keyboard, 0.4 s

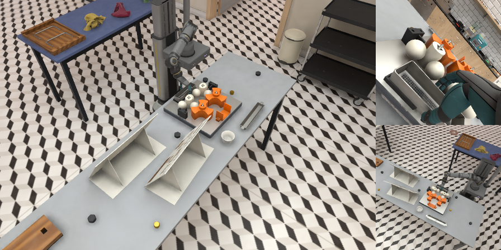R -10 1255 1409, -1 100 0, 79 1 -61, 57, tips 13 4 105, 20 74 106, 6 74 105. Base. Camera 1334, 0 75 66, 100 -1 0

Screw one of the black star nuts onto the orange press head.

> r74
